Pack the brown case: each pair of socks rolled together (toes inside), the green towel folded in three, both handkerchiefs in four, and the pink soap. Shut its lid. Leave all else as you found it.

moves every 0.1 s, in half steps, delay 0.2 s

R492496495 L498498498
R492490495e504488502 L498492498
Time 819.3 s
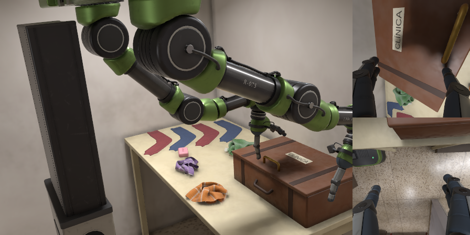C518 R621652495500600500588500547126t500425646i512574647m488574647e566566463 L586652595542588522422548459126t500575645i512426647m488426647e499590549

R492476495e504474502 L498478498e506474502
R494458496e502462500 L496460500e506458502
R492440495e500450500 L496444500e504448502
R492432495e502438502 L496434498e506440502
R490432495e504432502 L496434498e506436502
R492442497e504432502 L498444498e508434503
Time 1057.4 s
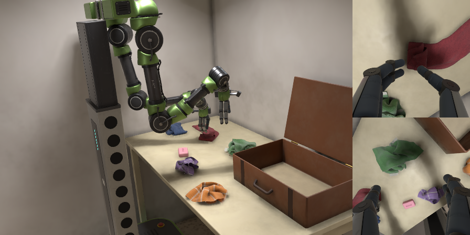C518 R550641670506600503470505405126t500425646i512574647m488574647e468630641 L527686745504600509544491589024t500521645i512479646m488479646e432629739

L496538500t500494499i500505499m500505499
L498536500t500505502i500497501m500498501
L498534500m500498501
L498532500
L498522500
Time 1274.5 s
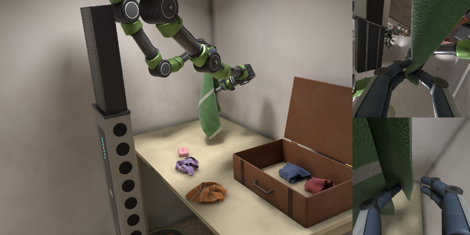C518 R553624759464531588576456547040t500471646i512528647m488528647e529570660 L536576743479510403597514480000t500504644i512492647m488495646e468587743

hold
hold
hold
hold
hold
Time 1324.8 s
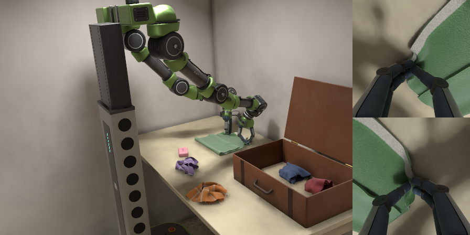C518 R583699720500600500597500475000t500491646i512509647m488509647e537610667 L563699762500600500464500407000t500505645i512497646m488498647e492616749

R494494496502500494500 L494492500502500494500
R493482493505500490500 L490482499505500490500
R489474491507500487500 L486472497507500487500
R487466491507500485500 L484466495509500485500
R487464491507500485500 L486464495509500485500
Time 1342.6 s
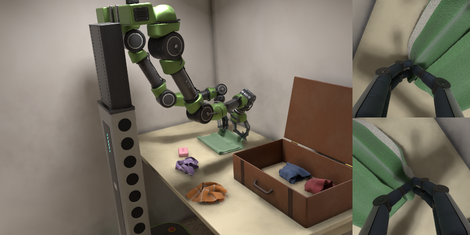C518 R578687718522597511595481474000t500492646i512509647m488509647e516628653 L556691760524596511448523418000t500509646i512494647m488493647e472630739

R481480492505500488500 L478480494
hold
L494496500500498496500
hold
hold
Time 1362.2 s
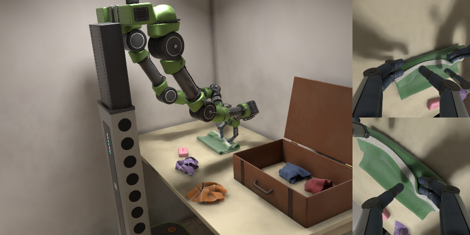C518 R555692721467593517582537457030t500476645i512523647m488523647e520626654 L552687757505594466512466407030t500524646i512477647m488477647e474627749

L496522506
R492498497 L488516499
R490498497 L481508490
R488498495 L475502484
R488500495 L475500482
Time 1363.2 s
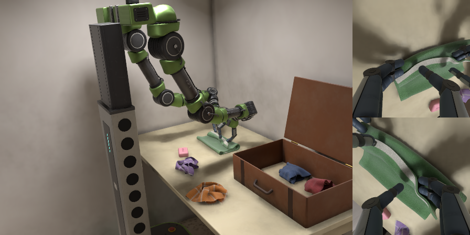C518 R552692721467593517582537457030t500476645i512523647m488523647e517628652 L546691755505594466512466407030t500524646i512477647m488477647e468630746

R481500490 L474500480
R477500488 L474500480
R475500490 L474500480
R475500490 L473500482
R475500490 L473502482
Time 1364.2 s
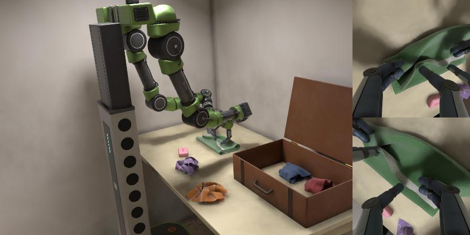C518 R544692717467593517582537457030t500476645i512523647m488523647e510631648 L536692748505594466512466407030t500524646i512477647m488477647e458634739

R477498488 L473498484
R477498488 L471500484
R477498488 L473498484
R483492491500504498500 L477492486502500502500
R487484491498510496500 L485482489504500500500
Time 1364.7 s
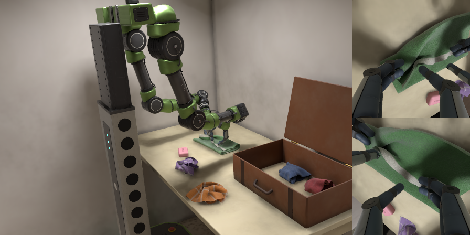C518 R539692715467593517582537457030t500476645i512523647m488523647e505634644 L530692744505594466512466407030t500524646i512477647m488477647e451636735

R491478493497512494500 L487476491506500500500
R493474493497514494500 L489474493506500500500
R493474493497514494500 L491474493506500500500
R493474493497514494500 L491476493506500500500
R494482496496510496500 L492482495
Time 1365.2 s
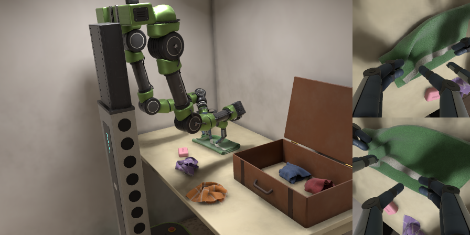C518 R537688714472594518580533450030t500476645i512523647m488523647e500635640 L527688743504595469512469406030t500524646i512477647m488477647e448637733

hold
hold
hold
hold
hold
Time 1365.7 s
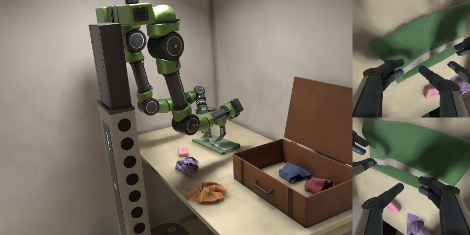C518 R537686713474595517578531446030t500476645i512523647m488523647e498636639 L527686742504596471512471405030t500524646i512477647m488477647e447637732

R507496493496510498500t500496500i500504500m500504500 L500490504504474478500t500504500i500496500m500496500
R517492487492520495500t500492500i500508500m500508500 L501478510507450458500t500508500i500492500m500492500
R524490482491530493500 L501470514511432445500
R526488480489532491500 L501464518513428443500
R528490480489532491500 L502462520512430449500
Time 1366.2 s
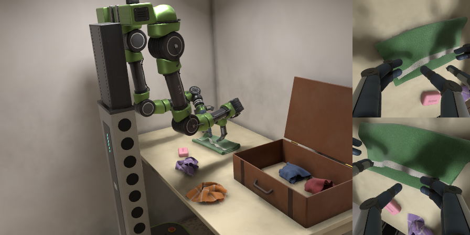C518 R539685712478596516574528438042t500469646i512529647m488529647e497636637 L528684744525594477527470408042t500530646i512471647m488471647e436637726

R528490480489532491500 L506464521512434453500
R530490482489534491500 L508466521512440457500
R530490482489534491500 L508466519513444461500
R528490482489534491500 L506466519513448463500
R528490480489532491500 L506466519513450465500
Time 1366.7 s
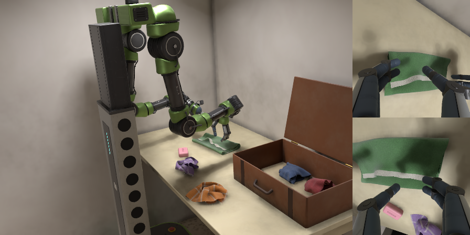C518 R545683708487598513559518421046t500468645i512531647m488531647e494637635 L530676748559581504555464424046t500532646i512469647m488469647e415634713

R528490480489532491500 L506466519513452467500
R528488482489532493500 L508468519513454469500
R528490482489534493500 L510476519510456473500
R528490482489534491500 L511488517504456474500
R528490482487532491500 L513494517502456478500
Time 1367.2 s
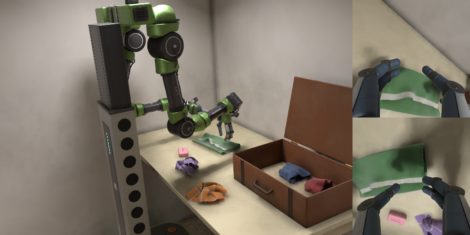C518 R551681704494600507539508408046t500468645i512531647m488531647e493637633 L532670753569565532568456442046t500532646i512469647m488469647e403630713

R527490484489532491500 L513498515500454480500
R523496492490534495500 L513500515498452482500
R516502501496534498500 L511502513495452484500
R511506509498536498500 L507508507487456489500
R509508511500536498500 L504516500474460494500
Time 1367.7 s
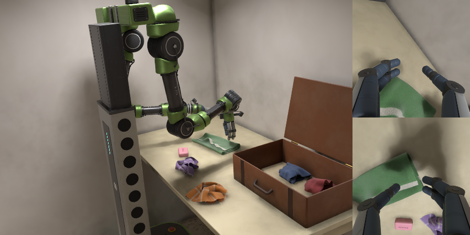C518 R557680702499600500517500401046t500468645i512531647m488531647e492637633 L535669757564555553576445465046t500532646i512469647m488469647e402631722

R509508513500536498500 L499524494466462499500
R509508513500536500500 L499526492460464503500
R509508513500536500500 L499528490457464508500
R509508513500536500500 L499528492455464512500
R509508513500536498500 L501526490453462516500
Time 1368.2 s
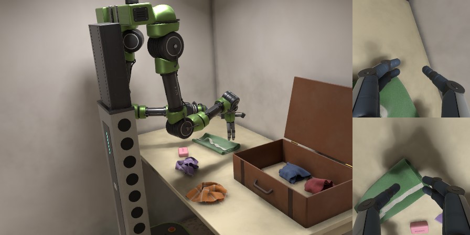C518 R559682704500600500494500400046t500468645i512531647m488531647e491637633 L535673757551565556580440496046t500532646i512469647m488469647e407633727

R509508513500536498500 L501526492452462518500
R509508513500536498500 L501526492450464522500
R509508513502536500500 L501528492448466526500
R509508515502536500500 L501526492446468528500
R509508515500536500500 L501526492443472531500
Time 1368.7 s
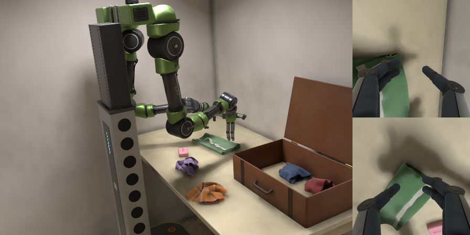C518 R561684707500600500469500405046t500468645i512531647m488531647e491637633 L535679755530586541582455535046t500532646i512469647m488469647e417635727

R509508513500536500500 L501526492441476533500
R509508513500534498500 L502524494443480533500
R505504508500524498500 L502516496458486525500
hold
hold
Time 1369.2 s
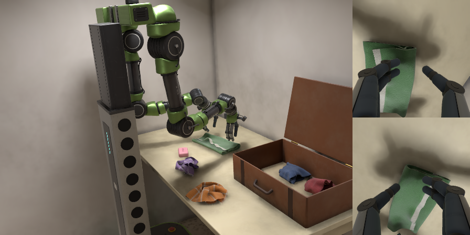C518 R563686710500600500445500417046t500468645i512531647m488531647e492637635 L535686753503600504578496562046t500532646i512469647m488469647e435637727

R498498500
L498498498
hold
R500506502 L500506498
R501518508 L500518496
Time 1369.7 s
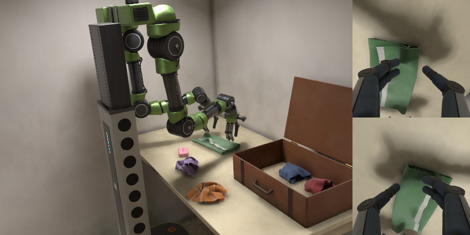C518 R563686710500600500443500418046t500468645i512531647m488531647e492637635 L535686753500600500577500563046t500532646i512469647m488469647e437637727

R501528514 L500528494
R501534518 L501534492
R501534516 L500534494
R499532510 L500532496
R500528504 L500530498
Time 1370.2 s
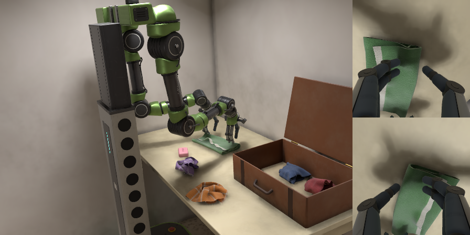C518 R564691713500600500443500418046t500468645i512531647m488531647e494637637 L536691752500600500578500563046t500532646i512469647m488469647e437637727

R498528500 L498528498
R498526500 L498526498
R498526498 L498526498
R498522500 L498522500
hold
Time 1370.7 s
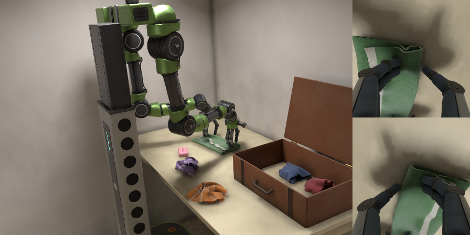C518 R564697714500600500443500418046t500468645i512531647m488531647e494636637 L536697752500600500578500563045t500532646i512469647m488469647e437637727

hold
hold
Li500499500
hold
R498506498t500504500i500496501m500496500 Lt500495499i500504500m500503500
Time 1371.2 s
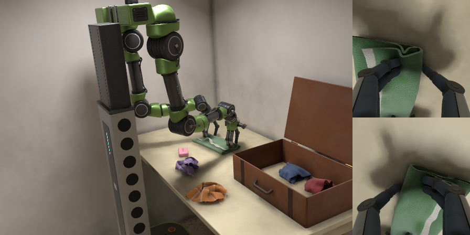C518 R564698714500600499443500418046t500468645i512531646m488531647e494636638 L536698752500600500578500563046t500532646i512469646m488469646e437637727

Rt500505500m500495500 L496506498t500494500m500504501
R496506496t500505500i500495500
R496508496t500505500i500495500m500495500 L494506498t500495500i500504500m500505500
R497508494t500505500i500495500m500495500 L494506498t500495500i500504501m500505500
R495506494t500505500i500495500m500495500 L494506496t500495500m500505500
R495506494t500505500i500495500m500495500 L494506496t500495500i500504500m500505500
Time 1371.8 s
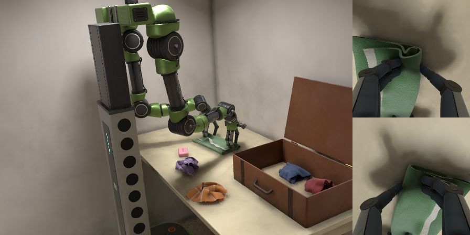C518 R564698713500600499443500418037t500474645i512528646m488528646e494636637 L535698751500600500578500563036t500525646i512472646m488472647e437637727

R495506494t500505500i500495500m500495500 L492506495t500494500i500505500m500505500
R495506494t500505500i500495500m500495500 L492506495t500494500i500505500m500505500
R495506494t500505500 L492506495t500494499m500505500
R495506494t500505500i500496500m500496500 L492506495t500494499i500504500
R495506492t500506499i500496500m500496500 L492506495t500494499i500504500m500504500
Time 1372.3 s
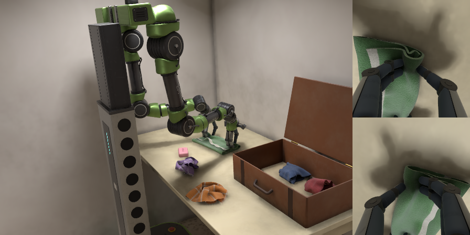C518 R563698712500600499443500418026t500480646i512524646m488524646e493637636 L534698750500600500578500563025t500519646i512477646m488477646e436637727

R495506492t500506499i500496500m500496500 L492506495m500504501
R493506491t500506499i500496500m500496500 L492506495t500495500i500504501m500504501
R493506491t500506500i500496501m500496501 L492506495t500495500m500504500
R493506489i500496501m500496501 L490506495t500494500i500504501m500505500
Rt500500499i500496500m500495500 L490506495t500499499i500505500m500505500
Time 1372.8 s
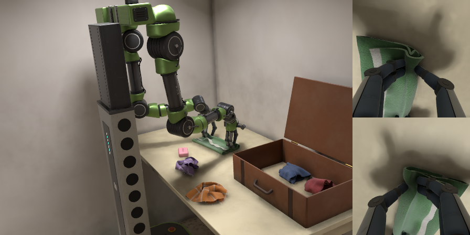C518 R562698711500600500443500418016t500486646i512519646m488519646e492637635 L533698750500600500578500563016t500514646i512481646m488481647e434637726

R495506492t500500499i500495500m500494500 Li500505500m500505500
R495506492i500495500m500494500 L492506495i500506500m500506500
hold
Ri500495500m500494499 Li500506500m500506500
Rt500502499i500495500m500493499 Lt500497499i500506500m500506500
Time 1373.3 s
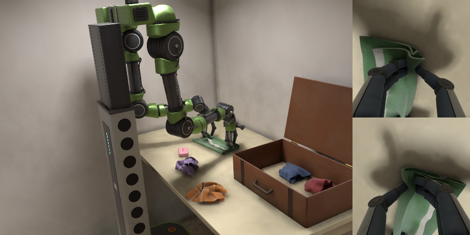C518 R561698710500600500443500418013t500484646i512514647m488514647e491637634 L532698749500600500578500563013t500516647i512485647m488486647e433637726

Ri500494500m500498499 Li500502499m500502499
Ri500494499 Lt500489496i500507497m500507497
Ri500493499 Lt500482493i500511495m500511495
Rt500508497i500494498m500494498 Lt500479491i500515494m500515494
Rt500515494i500490495m500489496
Rt500519491i500486493m500485494 Li500513495
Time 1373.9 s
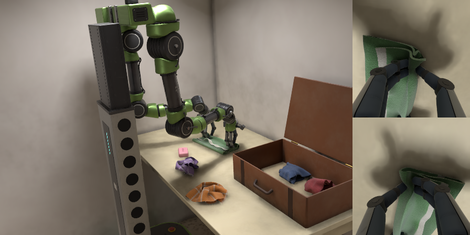C518 R561698710500600500443500418011t500483646i512510647m488513647e491637634 L532698748500600500578500563008t500514646i512488646m488489646e433637726

hold
Rt500516493
hold
Ri500488495
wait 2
R495488494 L494488498
R491472491 L491470493
R487456489 L487456489
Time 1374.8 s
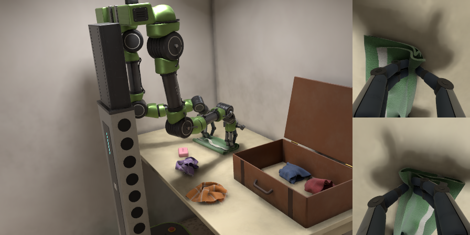C518 R561698710500600500443500418005t500487644i512508646m488511646e491637634 L532698748500600500577500563007t500513646i512489646m488489646e433637726

R485446487 L483448485
R482444480 L480446478
R478446472 L478446472
R477448466 L477446468
R477448466 L477448466
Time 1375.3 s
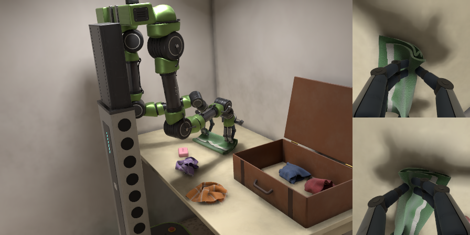C518 R558688707500600500443500418005t500487644i512508646m488510646e488637631 L529688745500600500578499563007t500513646i512489646m488489646e429637726

R477448466 L477448466
R477448466 L477448466
R481448464 L481448466
R485450465 L485450467
R491450465 L491450465
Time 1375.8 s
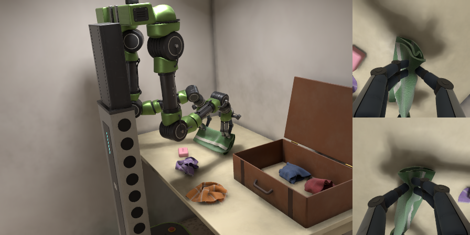C518 R554678700500600500443500418005t500487644i512508646m488510646e483637626 L525678738501600500577499563007t500513646i512489646m488489646e426637727

R493450465 L493450467
R495450467 L495450467
R495450467 L495450467
R495450467 L493450467
R493452467 L493452467
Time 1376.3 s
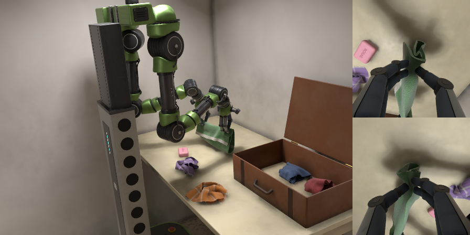C518 R553668693500600500443500418005t500487644i512508646m488510646e481637624 L524668732500600500577500563007t500513646i512489646m488489646e427637728

R494464477 L494466477
L497480486
hold
hold
hold
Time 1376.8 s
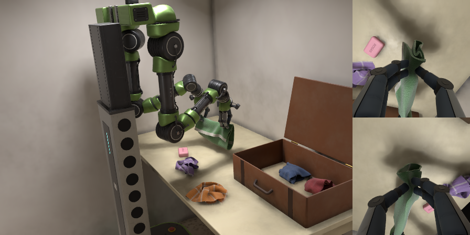C518 R552661689500600500443500418005t500487644i512508646m488510646e480637624 L523661727500600500577500563007t500513646i512489646m488489646e430637728

hold
hold
R498500498
hold
R503490492 L500490494
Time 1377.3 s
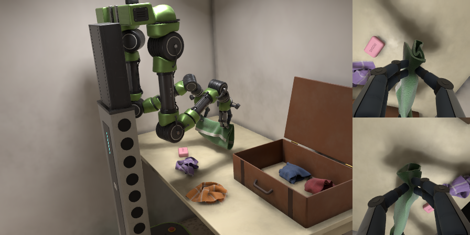C518 R552661689500600500443500418005t500487644i512508646m488510646e480637624 L523661727500600500577500563007t500513646i512489646m488489646e430637728

R507470483 L507470483
R512452473 L512452473
R515442465 L515442465
R517438463 L515440463
R517436461 L517438463
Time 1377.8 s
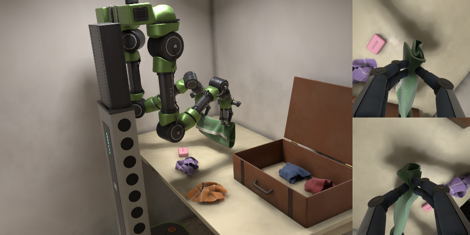C518 R554657686500600500443500418005t500487644i512508646m488510646e481637624 L524656725500600500577500563007t500513646i512489646m488489646e433637728

R518438455500502500500 L522438458
R523440444500504500500 L526440448500504500500
R528442434500504500500 L533442437
R530442426500506500500 L536442431500506500500
R530442424498506500500 L538442429500506500500
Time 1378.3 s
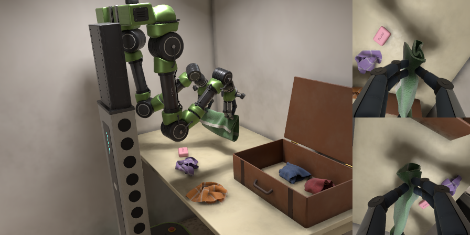C518 R559643676500600500442501419005t500487644i512508646m488510646e486637628 L530643715500600500578500562007t500513646i512489646m488489646e448637724

R531442422498506500500 L538442429498506500500
R525452436 L531452442
R515470459 L519468463
L507484485500502500500
R498494496
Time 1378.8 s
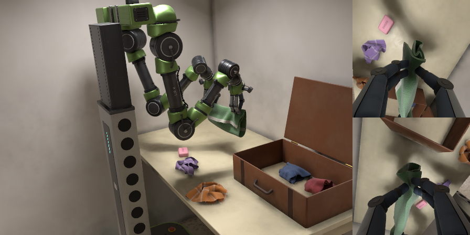C518 R565633663500600500439500420005t500487644i512508646m488510646e493637630 L537634703500600500580500560007t500513646i512489646m488489646e461634717

hold
hold
R498498500500502500500
L498500500
hold
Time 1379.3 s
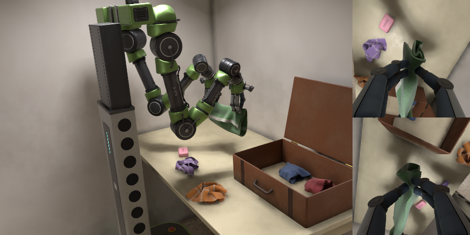C518 R565632662500600500439500421005t500487644i512508646m488510646e495637630 L538632701500600500581500559007t500513646i512489646m488489646e463633716

L498502502
hold
hold
hold
hold
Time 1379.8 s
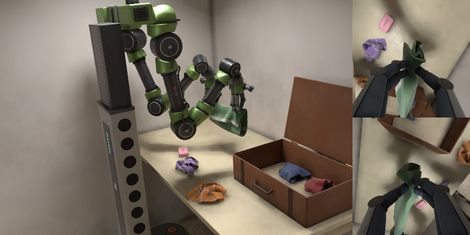C518 R565632661500600500439500421005t500487644i512508646m488510646e495637630 L538633702500600500581500559007t500513646i512489646m488489646e463633716

B500496500
B499488500
B497478500
B496469500
B496460500
B495452499
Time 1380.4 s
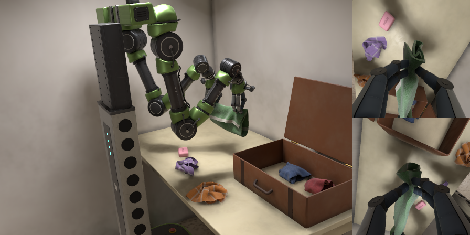C518 R566632658500600499439500421005t500487644i512508646m488510646e496637626 L539633698500600499581500559007t500513646i512489646m488489646e464633712

B494445499
B494441500
B494438500
R498500500 B493437500
B493437500
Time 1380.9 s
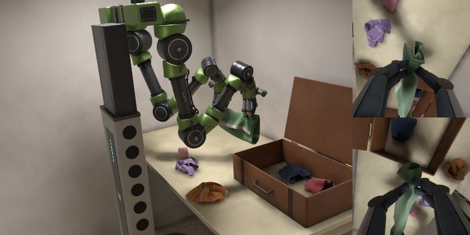C518 R576632629500600500439500421005t500487644i512508646m488510646e507637594 L549633669500600500581500559007t500513646i512489646m488489646e476633680

B493439500
B494442499
B494447499
B495453500
B496461500
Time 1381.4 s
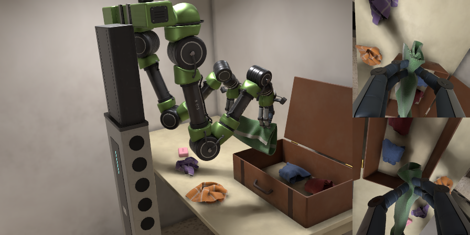C518 R587633597500600500439500421005t500487644i512508646m488510646e518637564 L560633637500600500581500559007t500513646i512489646m488489646e486633650

B497470500
B498479500
B499489500
hold
hold
